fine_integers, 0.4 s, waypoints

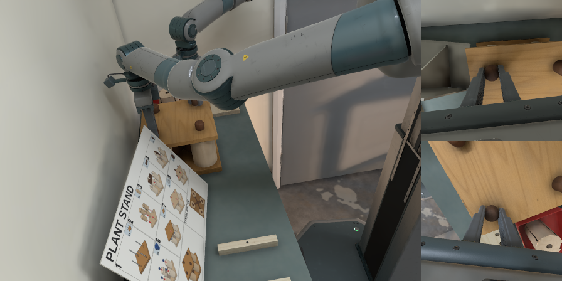R 571 -293 177, 0 0 -100, 91 -41 0, 28. L 697 -126 177, 0 0 -100, 21 -98 0, 28. Base. Camera 434 669 768, 8 -77 -63, -99 -1 -12
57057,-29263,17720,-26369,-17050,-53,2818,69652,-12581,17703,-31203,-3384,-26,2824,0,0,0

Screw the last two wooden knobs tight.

57074,-29266,17682,-31385,-1276,-32,0,69670,-12617,17759,-28603,12957,-8,0,9,-7,-3
